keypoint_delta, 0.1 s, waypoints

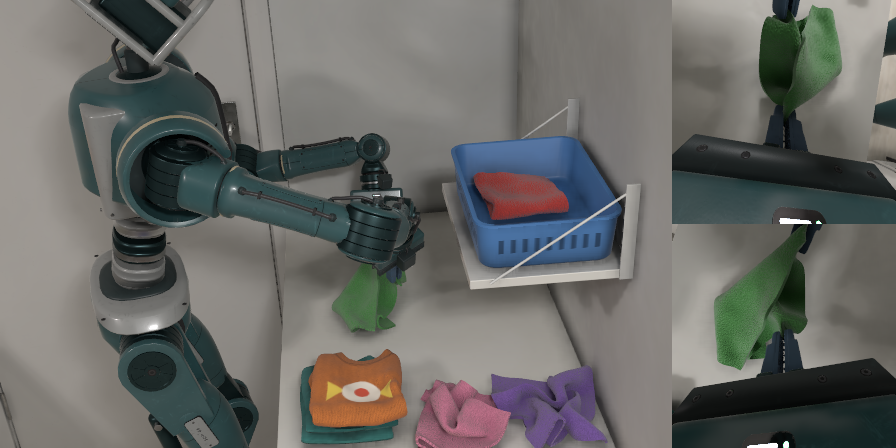R 40 991 1595, -4 90 44, 82 -23 53, 4. L 15 1000 1728, -1 87 -49, -100 -1 1, 4. Base. Camera 1845, -4 48 88, 100 8 0

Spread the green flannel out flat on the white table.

R500494495503500499496503494 L500492502504501500495500500 B500500500
